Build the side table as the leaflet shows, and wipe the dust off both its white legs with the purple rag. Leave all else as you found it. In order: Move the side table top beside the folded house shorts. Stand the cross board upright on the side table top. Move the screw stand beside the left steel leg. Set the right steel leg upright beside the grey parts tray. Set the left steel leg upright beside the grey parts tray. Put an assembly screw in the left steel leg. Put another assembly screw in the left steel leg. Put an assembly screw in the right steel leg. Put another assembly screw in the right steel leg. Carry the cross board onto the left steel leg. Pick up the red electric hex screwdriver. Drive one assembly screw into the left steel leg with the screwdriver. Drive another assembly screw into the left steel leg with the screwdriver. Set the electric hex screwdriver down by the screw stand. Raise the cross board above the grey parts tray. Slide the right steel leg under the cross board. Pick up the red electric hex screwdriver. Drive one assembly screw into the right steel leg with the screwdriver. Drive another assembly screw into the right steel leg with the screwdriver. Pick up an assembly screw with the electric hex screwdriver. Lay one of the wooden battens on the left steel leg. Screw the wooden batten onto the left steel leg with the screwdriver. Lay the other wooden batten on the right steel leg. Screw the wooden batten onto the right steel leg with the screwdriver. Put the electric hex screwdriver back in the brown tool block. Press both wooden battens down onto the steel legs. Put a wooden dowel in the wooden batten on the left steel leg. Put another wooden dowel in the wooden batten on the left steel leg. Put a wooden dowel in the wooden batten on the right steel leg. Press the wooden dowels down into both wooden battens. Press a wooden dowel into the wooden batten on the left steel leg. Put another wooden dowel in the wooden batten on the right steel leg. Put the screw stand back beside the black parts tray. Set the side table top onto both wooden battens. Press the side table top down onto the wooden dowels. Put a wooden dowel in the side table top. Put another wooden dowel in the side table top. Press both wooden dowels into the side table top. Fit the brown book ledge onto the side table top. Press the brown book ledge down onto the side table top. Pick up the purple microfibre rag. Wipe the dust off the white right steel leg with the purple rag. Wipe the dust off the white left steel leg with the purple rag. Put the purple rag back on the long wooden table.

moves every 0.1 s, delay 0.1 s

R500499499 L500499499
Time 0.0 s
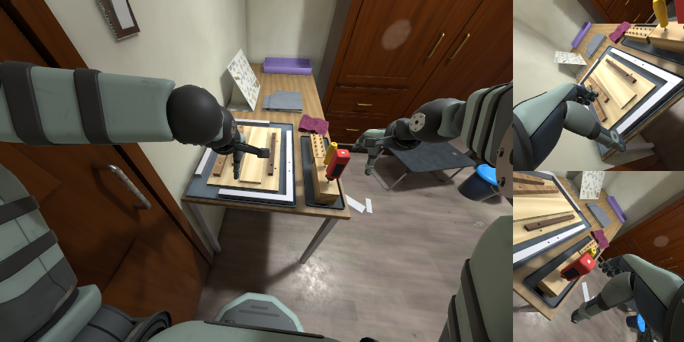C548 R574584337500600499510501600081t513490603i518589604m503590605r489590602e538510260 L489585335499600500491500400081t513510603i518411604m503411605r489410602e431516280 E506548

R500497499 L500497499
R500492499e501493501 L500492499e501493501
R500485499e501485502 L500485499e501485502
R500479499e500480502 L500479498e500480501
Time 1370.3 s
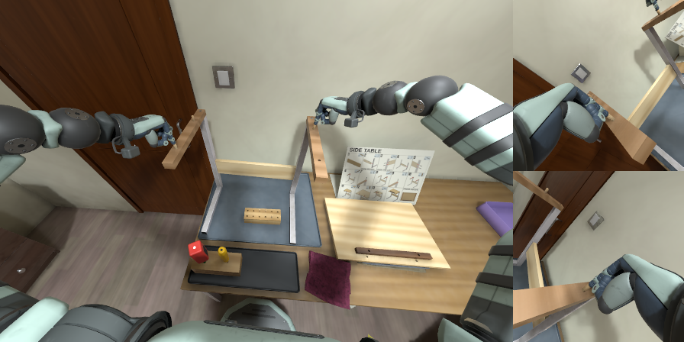C547 R549578373474594523450466580000t517537567i514540605m505536562r491533556e603547280 L441578349522594528464534413000t518463567i515461604m505464562r492466555e380557262 E506548

hold
Li499497501
Li499497501
Li499497501
hold
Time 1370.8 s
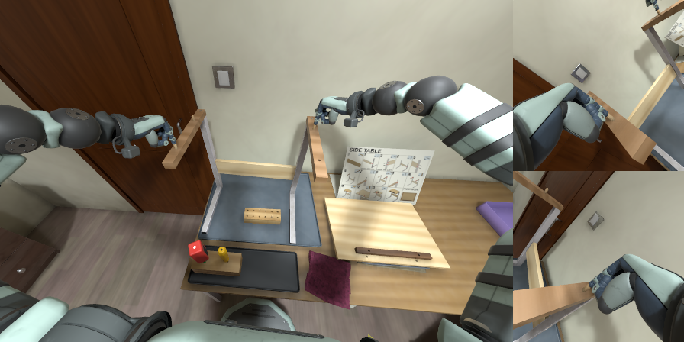C547 R549578373474594523450466580000t517537567i514540605m505536562r491533556e603547280 L441578349522594527464534413000t518463567i514460605m505464562r492466555e380557262 E506548

hold
R500507500 L500507500
R500509501 L500508501
R500509501 L500509501
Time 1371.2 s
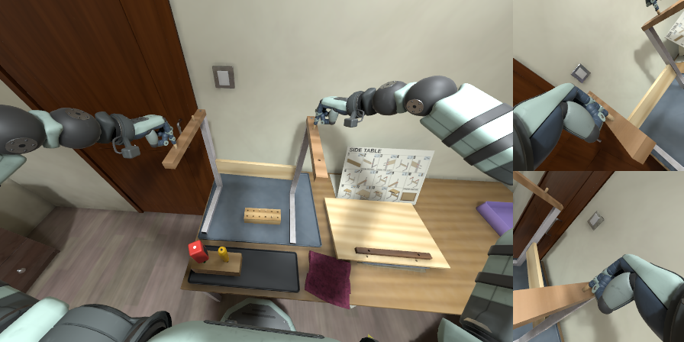C547 R549578373474594524450466580000t517537567i514540605m505536562r491533556e603548280 L441579349522594528464534413000t518463567i514460605m505464562r492466555e380557262 E506548

R500510501 L500509501
R500511501 L500510501
R500511501499500499500 L500511501
R501512501 L500512501
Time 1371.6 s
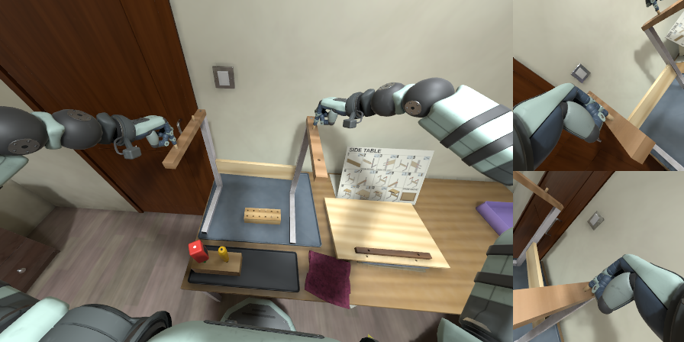C547 R549578374474593524450466580000t517537567i514540605m505536562r491533556e603548281 L441579350522594528464534413000t518463567i514460605m505464562r492466555e380557263 E506548

R501513501 L500512501
hold
L500511502
hold
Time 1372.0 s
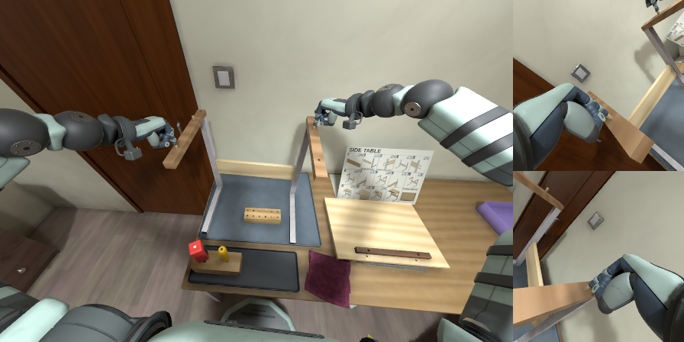C547 R549579374474593524450465579000t517537567i514540605m505536562r491533556e603548281 L441580350522593528464535413000t518463567i514459605m505464562r492466555e380558263 E506548

hold
hold
hold
hold
R500514502 L499512503
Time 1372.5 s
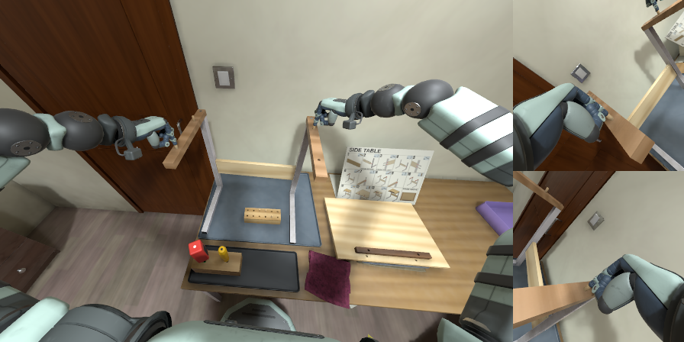C547 R549579374474593524450465579000t517537567i514540605m505536562r491533556e603548281 L441580350522593528464535413000t518463567i514460605m505464562r492466555e380557263 E506548

R500515503 L499514504
R500516503 L499515503
R500517503 L499516503
R501518503 L500517503
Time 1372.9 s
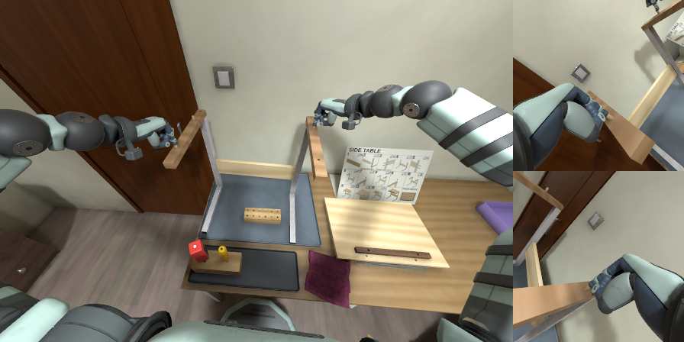C547 R549579375474593525450465579000t517537567i514540605m505536562r491533556e603548282 L440580350522593528464535413000t518463567i514460604m505464562r492466555e380558264 E506548

R501519503 L500517504
L499517504i499497501
hold
hold
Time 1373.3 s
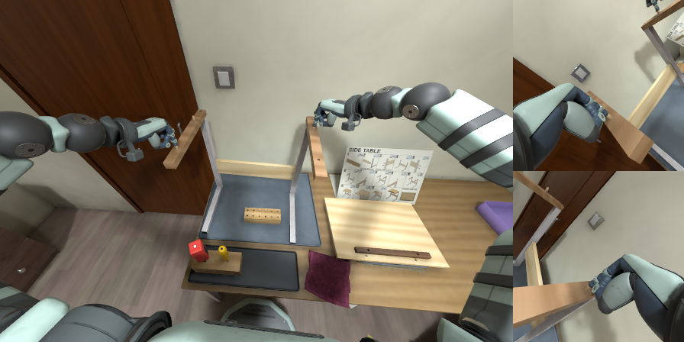C547 R549579375473593525450464579000t517537567i514540605m505536562r491533556e603549282 L440581351522593529464535414000t518463567i514460604m505464562r492466555e380558264 E506548

hold
hold
Ri500499499 Li499496501
hold
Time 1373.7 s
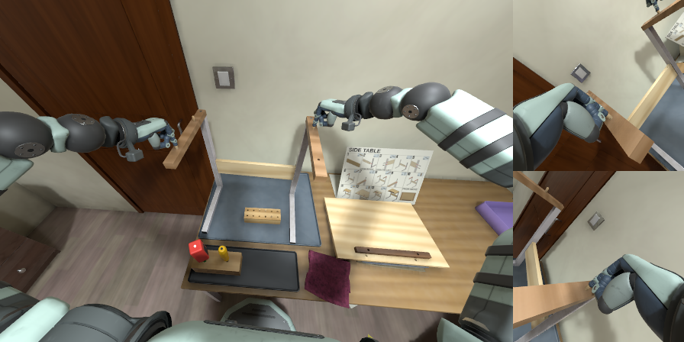C547 R549579375473593525450464579000t517537567i514541605m505536562r491533556e603549282 L440581351522593529464535414000t518463567i514460605m505464562r492466555e380558264 E506548

Ri500500499
Ri500499499
hold
Ri500500499 Li499495501
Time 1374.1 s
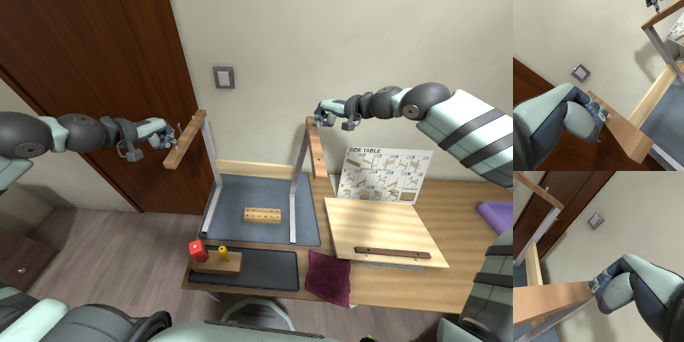C547 R549579375473593525450464579000t517537567i515540604m505536562r491533556e603549282 L440581351522593529464535413000t518463567i515461604m505464562r492466555e380558264 E506548

R500520504i500500499 L500517504i499494502
R500521505i500501500 L500519505
R500522505i500501500 L499520505
R500523504i500502500 L499520505
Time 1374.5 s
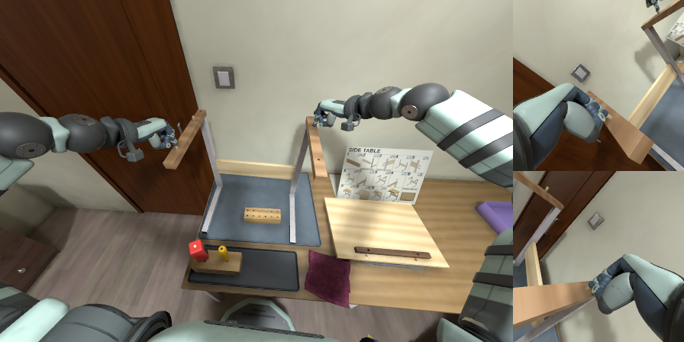C547 R549580375473593525450464579000t517537567i515539604m505536562r491533556e603549283 L441581351522593529464536414000t518463567i515460604m505464562r492466555e380559264 E506548

R501524505i500502500 L500521505
R501524505i500503500 L500522506
L499521506
Ri499504500 Li499497501
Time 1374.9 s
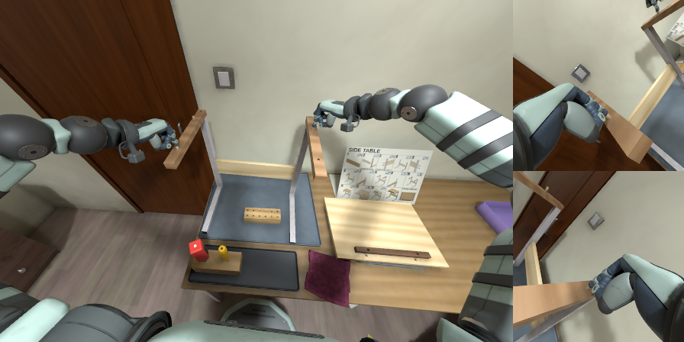C547 R549580375473593526450464579000t517537567i515540604m505536562r491533556e603549283 L441582351522593530464536414000t518463567i514459605m505464562r492466555e380559265 E506548

Ri499504500
Ri499505501
Ri499505501
Li499498501
